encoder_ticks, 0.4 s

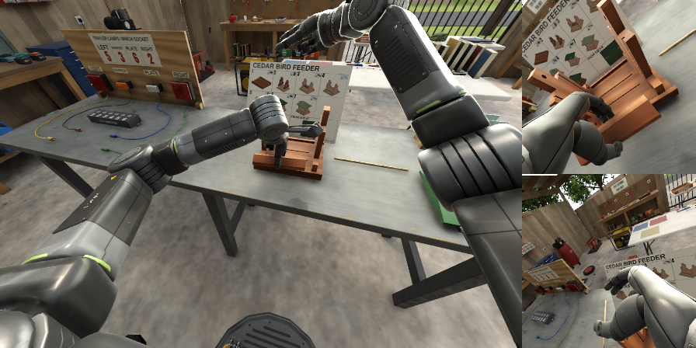R joints 100 -1 -46 43 73 -53 60, 696 124 381, 1 90 -43, 100 -2 0, 54, tips 15 12 125, 24 81 125, 6 81 125, -10 40 66, -22 39 59. L joints 82 29 -67 99 47 -93 62, 565 96 95, -2 1 -100, -100 -3 2, 39, tips 16 -20 124, 24 -74 125, 7 -74 126, -10 -43 56, -22 -42 51. Torso joints 230. Base. Head 16 40. Camera 126 24 479, 67 21 -71, 27 -96 -3
3186,2033,1522,2536,2874,1445,2735,54,15,12,125,24,81,125,6,81,125,-10,40,66,-22,39,59,2982,2373,1287,3179,2581,993,2754,39,16,-20,124,24,-74,125,7,-74,126,-10,-43,56,-22,-42,51,230,0,0,2048,2226,2501

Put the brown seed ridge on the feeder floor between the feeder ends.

3186,2034,1522,2539,2873,1444,2738,54,15,12,125,24,81,125,6,81,125,-10,41,66,-21,40,58,3001,2309,1269,3044,2579,1060,2701,24,17,-34,122,23,-67,124,6,-67,123,-10,-43,56,-21,-41,52,230,0,0,2048,2226,2501
